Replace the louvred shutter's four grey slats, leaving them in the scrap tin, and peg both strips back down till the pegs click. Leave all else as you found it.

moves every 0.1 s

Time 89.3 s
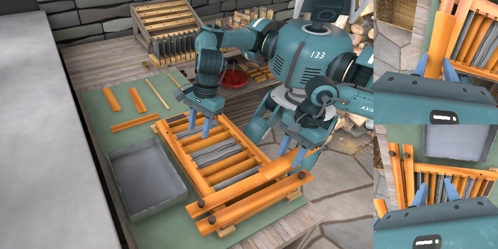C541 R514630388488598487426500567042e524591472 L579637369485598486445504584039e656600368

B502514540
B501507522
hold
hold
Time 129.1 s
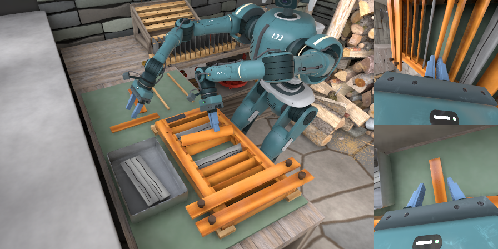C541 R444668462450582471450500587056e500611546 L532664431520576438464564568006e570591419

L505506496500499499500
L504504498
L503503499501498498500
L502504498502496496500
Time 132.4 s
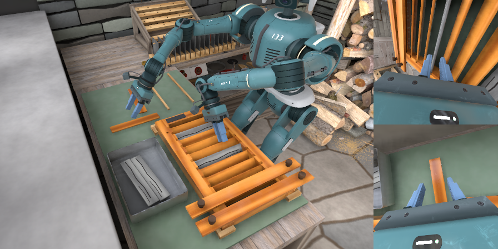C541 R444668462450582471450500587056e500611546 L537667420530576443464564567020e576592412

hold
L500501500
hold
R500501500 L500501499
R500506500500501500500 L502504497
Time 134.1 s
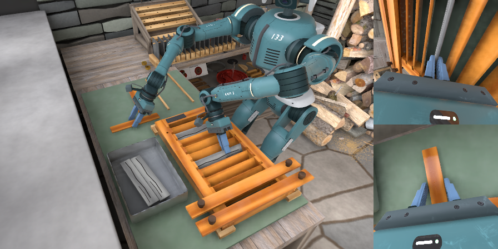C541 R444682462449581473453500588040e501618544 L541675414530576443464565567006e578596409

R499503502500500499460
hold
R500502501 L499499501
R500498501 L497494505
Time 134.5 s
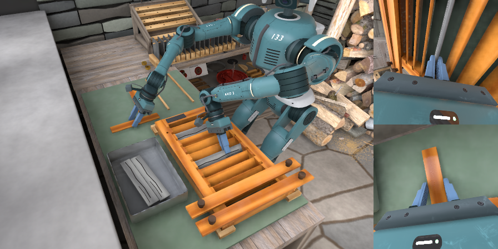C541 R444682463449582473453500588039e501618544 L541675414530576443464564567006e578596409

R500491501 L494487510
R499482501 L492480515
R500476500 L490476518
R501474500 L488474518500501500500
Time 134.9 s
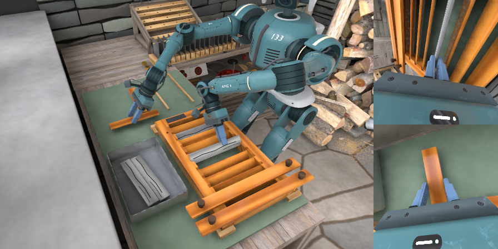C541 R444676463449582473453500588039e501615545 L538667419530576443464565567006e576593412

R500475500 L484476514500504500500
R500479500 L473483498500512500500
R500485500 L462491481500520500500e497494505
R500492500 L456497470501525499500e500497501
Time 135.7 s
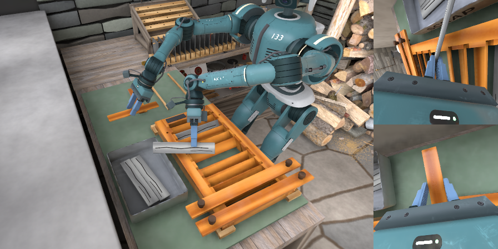C541 R444666463449582473453500588039e500610546 L507660405496577436507564577006e574590414

L452500466501530500500e503509494
L451500467500530501500e501512495
L452500467500530501500e499515496
L452501467501530501500e496519498
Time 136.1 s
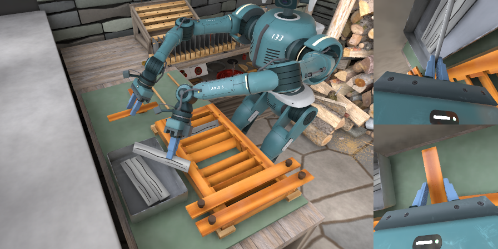C541 R444666463449582473453500588039e500610546 L487659392471577444538563567006e574595413

L454502469501528501500
L462509474500524501500
L472518481500518501500
L485525490500510501500
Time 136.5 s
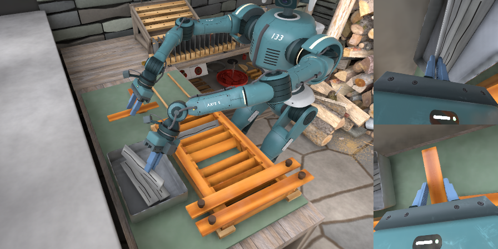C541 R444666463449582473453500588039e500610546 L471663381454578458559562552006e570606415

L495528497
L499524500
L500517500500500500500
L500509500
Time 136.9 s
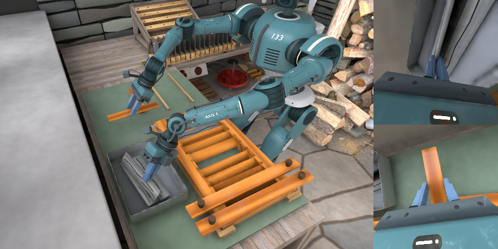C541 R444666463449582473453500588039e500610546 L470672380453578459560563550006e568613417

hold
hold
hold
L501502500500500499524
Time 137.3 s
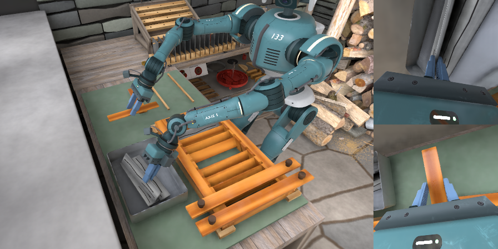C541 R444666463449582473453500588039e500610546 L470673380452578459560563550007e568613417

hold
L500500500
hold
hold
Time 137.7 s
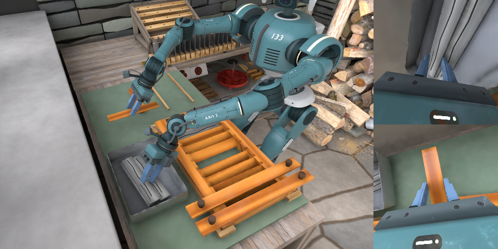C541 R444666463449582473453500588039e500610546 L470673380453578459560563550030e568614417

hold
R503498501499500500500 L502497502
R509496502497500499500 L505491505
R519493504493500496500 L507480505e511479490
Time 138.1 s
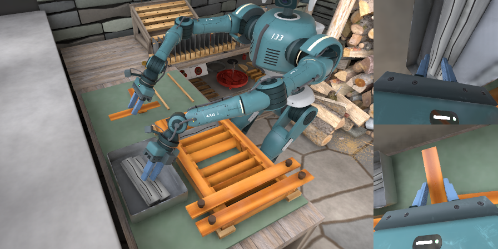C541 R447665463450582471453503588039e500609548 L471671381453578459560563549030e569612416

R531490507489500494500 L507470505
R541486510486500492500 L505463505501499500496
R547483511484500491500e495495544 L504462506502499500500
R551481511482500490500e498496546 L508467514507495499500
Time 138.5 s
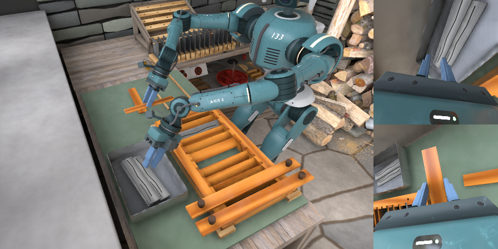C541 R464659467459579454455527585039e497607564 L474655384453579460559562552026e573602412

R553481512481500490500 L516477528516489497500
R553482512481500490500 L522486540522484495500e506485498
R553480512481500490500 L525487545525482495500e508484496
R551482512482500490500 L526489547526481495500e509488495
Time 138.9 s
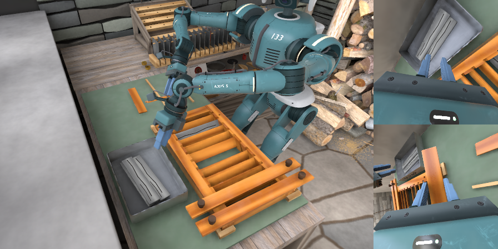C541 R486651473469568433461555574039e498608582 L483649400465591478547538580026e576595411

R545484510484500491500 L526490547526481495500e510493493
R536487507488499493500 L525489548526482495500e512494492
R525490505491499495500 L525488548526482495500e513495491
R514495503495500497500 L524487548526482494500e513498491
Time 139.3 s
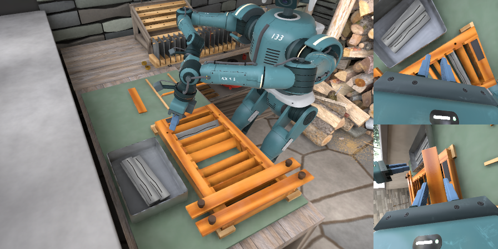C541 R500646476476559423467570564039e500612591 L494644420474596504525502597026e581592407

R506498502 L523487549526481494500e515500490
R502500500 L523487548526481495500e515501489
L523487548527481495500e517503488
L523485548527481495500
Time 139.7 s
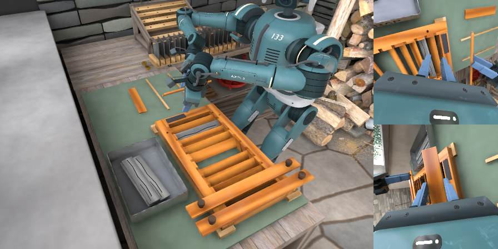C541 R501646476476558423467570563039e500612592 L503639440476591533498465594026e588592403

L523485548527481495500
L522485547526482495500
L521487547525483495500
L517492545521486496500e514503493
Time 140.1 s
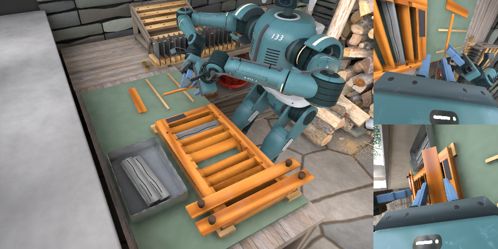C541 R501646476476559423467570563039e500612592 L512633460470577556473436572026e596595398

L513500540514490497500
L508505533508494498500
L504508525
L502507515
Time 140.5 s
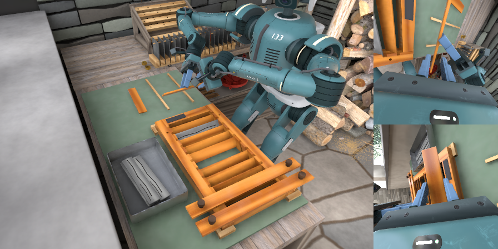C541 R501646476476559423467570563039e500612592 L515635472467572561467430563026e597595398

hold
hold
hold
hold
L498505504
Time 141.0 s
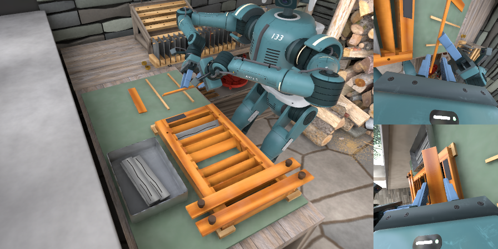C541 R501646476476559423467570563039e500612592 L515636473467572562467430563026e596595398

L495510508501500501500
L494514511
L493515512
L494515512500501500500
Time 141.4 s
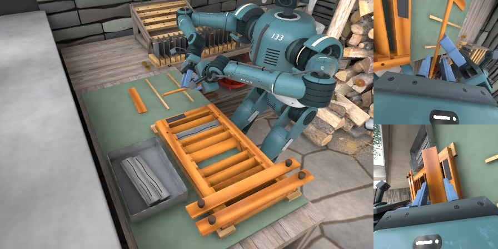C541 R501646476476559423467570563039e500612592 L513642478467571562468429563026e592597399

L495512509500501500474
L497507505
hold
hold
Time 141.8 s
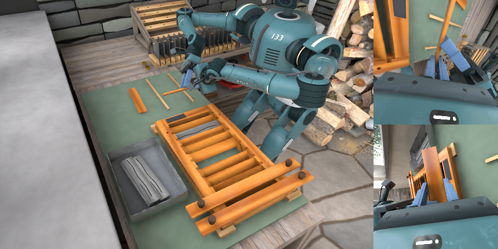C541 R501646476476559423467570563039e500612592 L512644480467571563468429563006e589598400

L500500500
hold
R500500500499500500521
hold
R500500500500500500500
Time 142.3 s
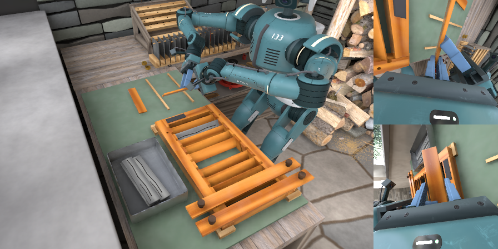C541 R501646476476558422467571563048e500613592 L512644480467571563468429563006e589598401

hold
hold
hold
R500499501 L500500499
R502495507 L502502494496500498500
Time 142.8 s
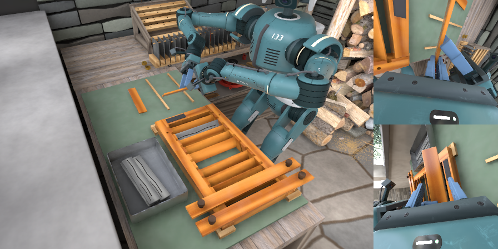C541 R501646476476558422467571563060e500612592 L512644480467571563468429563006e589598400

R502491513500501499496 L504505488490500496500
R493493521503506496500 L507508479483500493500e498476507
R481499525506513491500 L510511470478500490500e497471510
R467509524509519487500 L511511464474500489500
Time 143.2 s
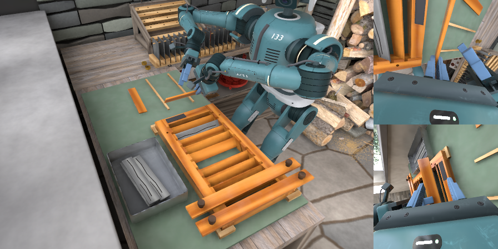C541 R498643484473563427478570568056e502610598 L514647471474585546462448576006e589590403

R459517520510523484500 L512511464473500489500
R456521519511525483500 L512511463473499489500
R455522519512525483500 L513510462473499488500
R456521518512525483500 L513509462473500488500e487480520
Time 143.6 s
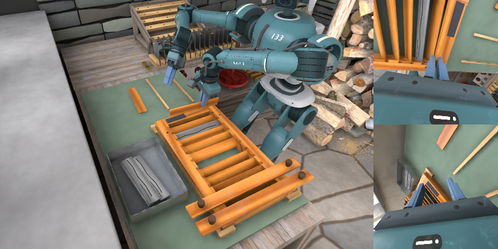C541 R480651492469580449519558579056e501609595 L520652456489599509456487589006e585581409

R457520518511525483500 L512508463473500488500e485482522
R458520519511525483500 L512508463473500488500e484486523
R458520519511525483500 L512507463473500488500e483490522
R459520518512525483500 L512506463473500489500e483494521
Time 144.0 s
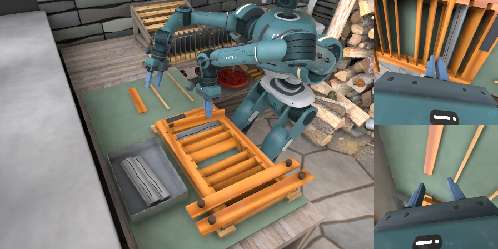C541 R462660500477593473559536572056e498609585 L525655440507595471457529585006e579575418

R459519518512525484500 L512505464473500489500e483505514
R463518516510523485500 L512508467478500490500e486512507
R466516514509521487500 L512512470483500492500e490515501
R473512512508516489500 L510515476489500495500e495517494
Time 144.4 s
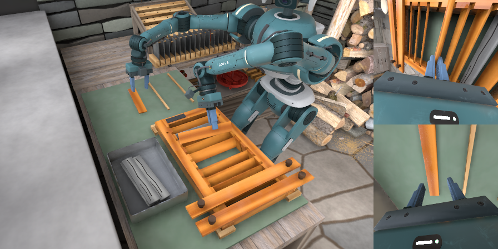C541 R446668507493600494586509551056e497611568 L530658426519579442463560570006e573578422

R481509509506512492500 L508515484495500498500e499515491
R489505505 L505510492e501508493
R495502503501503500500 L502504497e501503497
hold
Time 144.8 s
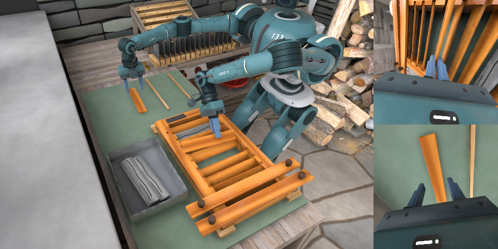C541 R441670509501600499591500541056e497612558 L532662421521576439464564567006e573582419

hold
hold
hold
L505500501499500500500
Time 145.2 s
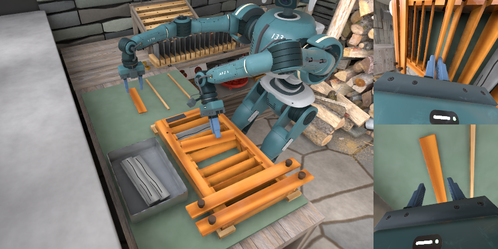C541 R441670509500600500591500541056e497612558 L532662422521576438464564567006e573582419

L509501502
L511503502
L509504500
L507506497
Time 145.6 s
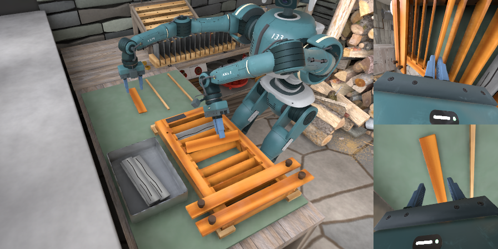C541 R441670509500600499591500541056e497612559 L536664422521576438464565567006e574582418

L506508496e503508492
L505507497e503511491
L504504499500500499500e503510492
L503503498501498498500
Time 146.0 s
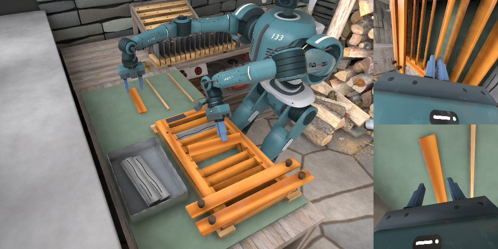C541 R441670509500600499591500541056e497612559 L538666421521576438464565567006e576586415

L502503498502497497500
L502505497502496496500
L502505496502496495500
L503507494
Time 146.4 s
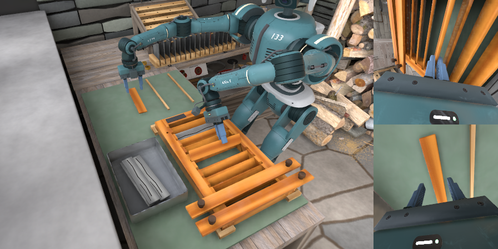C541 R441670509500600499591500541056e497612559 L538668419529576442464565567006e575588414

L503510492
L504512491
L504513490500499500500
L505512490
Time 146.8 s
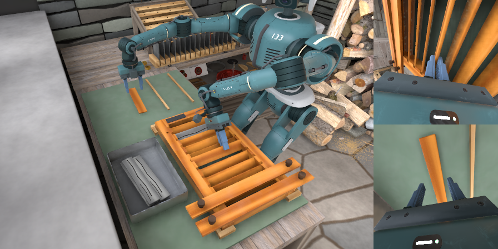C541 R441670509500600499591500541056e497612559 L540673415530576442464565567006e576591412

L504511491
L502506495e503507495
hold
L500500500
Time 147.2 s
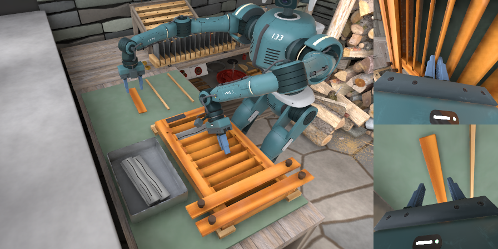C541 R441670509500600499591500541056e497612559 L541675413530576442464565567006e577593411

hold
L500500500500500500514
hold
hold
hold
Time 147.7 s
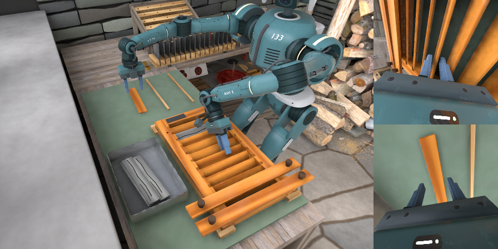C541 R441670509500600499591500541056e497612559 L541675413530576442464565567020e577593411

L500499501
L498494505
L495488509
L492480515
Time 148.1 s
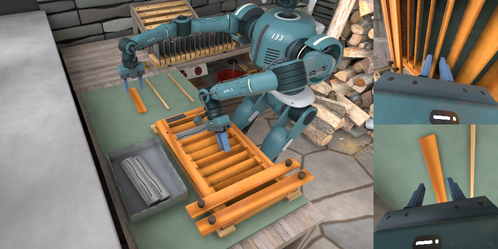C541 R441670509500600499591500541056e497612559 L540673415530576442464565567020e576592411

L489475520
L486476527
L483482533
L478490541e475498530
